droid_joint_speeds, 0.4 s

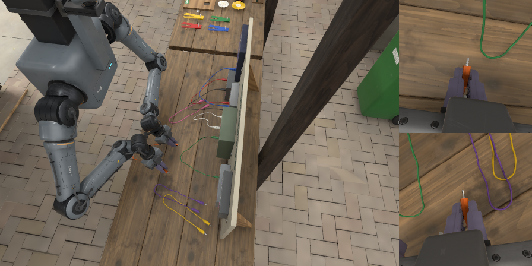R joints 9 52 -70 130 50 -84 49, 340 -239 112, 46 -18 -87, -38 -92 0, 11. L joints 29 14 -89 100 14 -85 72, 351 -67 56, 50 -3 -87, -5 -100 0, 11. Torso joints 545. Base. Camera 580 -614 1242, -7 47 -88, 99 15 0

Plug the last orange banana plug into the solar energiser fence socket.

[-0.88, -0.86, 1.58, -0.05, -0.21, 0.10, -1.44, 1.00, 0.00, 0.03, 0.18, 0.23, -0.03, -0.23, -0.13, 1.00, 0.000, 0.000, 0.000, 0.000]
